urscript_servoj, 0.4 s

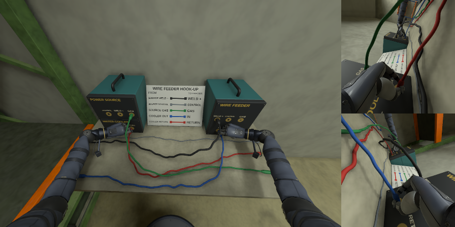R joints 20 34 0 69 101 -73 -115, 588 -317 56, 59 34 -73, 1 90 43, 4, tips 15 33 124, 16 59 125, 7 45 62, -10 43 56, -22 41 51. L joints 20 30 -4 72 101 -66 -118, 606 266 55, 65 -34 -68, 3 90 -43, 4, tips 17 -33 124, 16 -60 125, 7 -45 63, -10 -43 56, -22 -42 51. Torso joints 718. Base. Head 0 42. Camera 133 0 637, 74 0 -67, 0 -100 0
servoj([0.3481, 0.5883, 0.0031, 1.2008, 1.7564, -1.2740, -2.0158]) # right
rq_move(244) # right
set_thumb([0.015, 0.033, 0.124]) # right
set_index([0.016, 0.059, 0.125]) # right
set_middle([0.007, 0.045, 0.062]) # right
set_ring([-0.010, 0.043, 0.056]) # right
set_little([-0.022, 0.041, 0.051]) # right
servoj([0.3500, 0.5270, -0.0688, 1.2519, 1.7548, -1.1573, -2.0643]) # left
rq_move(245) # left
set_thumb([0.017, -0.033, 0.124]) # left
set_index([0.016, -0.060, 0.125]) # left
set_middle([0.007, -0.045, 0.063]) # left
set_ring([-0.010, -0.043, 0.056]) # left
set_little([-0.022, -0.042, 0.051]) # left
set_torso([0.718])
set_base([0.000, 0.000, 0.0000])
set_head([0.0006, 0.7325])

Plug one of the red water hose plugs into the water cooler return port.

servoj([0.3999, 0.5775, -0.0120, 1.1260, 1.7565, -1.3033, -2.0799]) # right
rq_move(255) # right
set_thumb([0.018, 0.061, 0.112]) # right
set_index([0.021, 0.031, 0.112]) # right
set_middle([0.007, 0.045, 0.063]) # right
set_little([-0.021, 0.041, 0.051]) # right
servoj([0.4092, 0.5162, -0.0846, 1.1642, 1.7643, -1.2037, -2.1243]) # left
rq_move(255) # left
set_thumb([0.019, -0.064, 0.110]) # left
set_index([0.022, -0.030, 0.110]) # left
set_ring([-0.011, -0.043, 0.056]) # left
set_little([-0.021, -0.042, 0.051]) # left
set_base([0.000, 0.000, -0.0002])
